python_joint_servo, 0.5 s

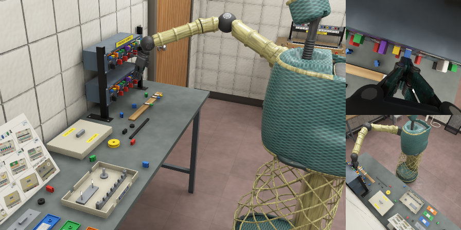R joints 113 27 52 72 -72 -58 36, 992 -206 1045, 31 1 -95, 2 -100 0, 0. Torso joints 671. Base. Camera 82 1638 1851, 30 -83 -46, -93 -36 4
arm.servo_j([1.977, 0.472, 0.903, 1.249, -1.253, -1.010, 0.634])
arm.gripper.move(0.000)
torso.move(0.671)
base.move(0.000, 0.000, 0.000)

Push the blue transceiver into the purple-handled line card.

arm.servo_j([1.995, 0.493, 0.898, 1.301, -1.294, -0.980, 0.680])
base.move(0.000, 0.000, 0.001)
